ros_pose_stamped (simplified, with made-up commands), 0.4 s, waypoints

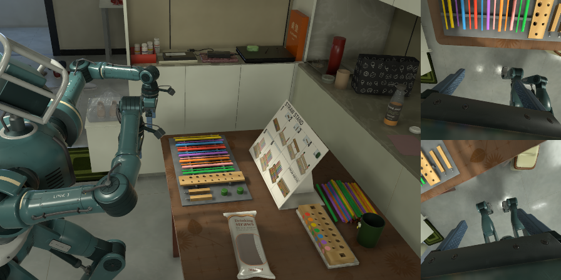R 349 37 1037, 0 0 -100, 0 -100 0, 110. L 352 440 973, 0 0 -100, 0 -100 0, 110. Base. Camera 538 -990 1766, 4 85 -52, 100 -2 4
right_pose: {position: {x: 0.3492, y: 0.0373, z: 1.0370}, orientation: {x: -1.000, y: 0.000, z: -0.001, w: 0.000}}
right_gripper: {position: 0.1100}
left_pose: {position: {x: 0.3520, y: 0.4403, z: 0.9731}, orientation: {x: -1.000, y: 0.000, z: -0.001, w: 0.000}}
left_gripper: {position: 0.1100}
base: {forward: 0.0000, left: 0.0000, turn_left: 0.000}

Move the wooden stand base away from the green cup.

right_pose: {position: {x: 0.3503, y: 0.0375, z: 1.0364}, orientation: {x: -1.000, y: 0.000, z: 0.000, w: 0.000}}
left_pose: {position: {x: 0.3530, y: 0.4405, z: 0.9724}, orientation: {x: -1.000, y: 0.000, z: 0.000, w: 0.000}}
base: {forward: 0.1090, left: 0.0179, turn_left: 0.167}
